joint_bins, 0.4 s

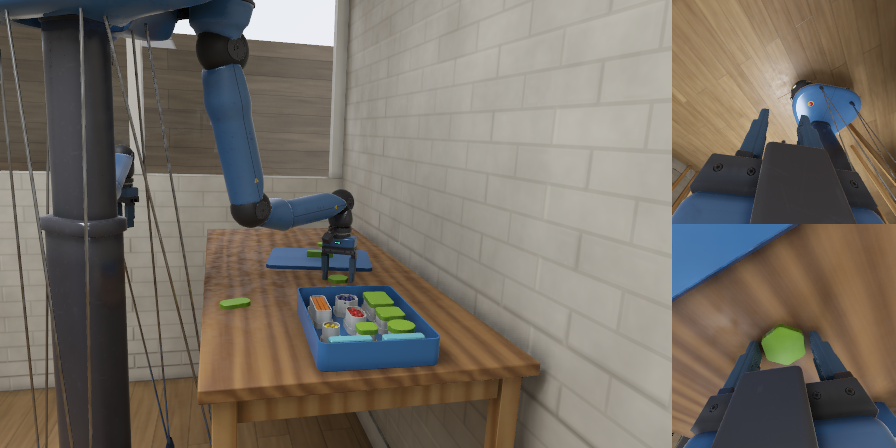R joints 18 7 88 0 -95 -31, 459 -340 14, 0 0 -100, 22 -97 0, 70. L joints 36 -5 119 0 -114 -36, 329 399 108, 0 0 -100, 0 -100 0, 42. Torso joints 788. Base. Camera -833 -949 434, 89 43 -18, 44 -90 4

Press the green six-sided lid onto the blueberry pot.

128 128 128 128 128 128 42 128 128 128 128 128 128 115 128 128 128 128
